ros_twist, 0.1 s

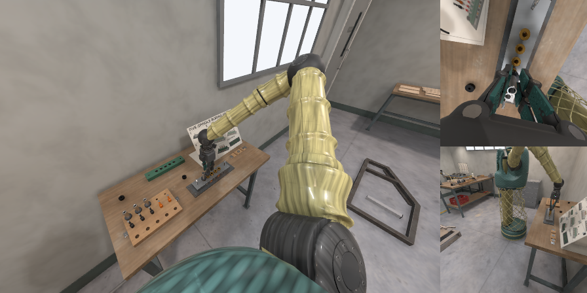R 612 -402 933, 0 0 -100, -100 -2 0, 17. Base. Camera 114 -57 1609, 57 -51 -64, -66 -75 0

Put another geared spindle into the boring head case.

twist: {linear: {x: 0.001, y: -0.002, z: -0.039}, angular: {x: 0.00, y: 0.00, z: 0.00}}
gripper: {position: 0.000}
cmd_vel: {linear: {x: 0.000, y: 0.000}, angular: {z: 0.00}}
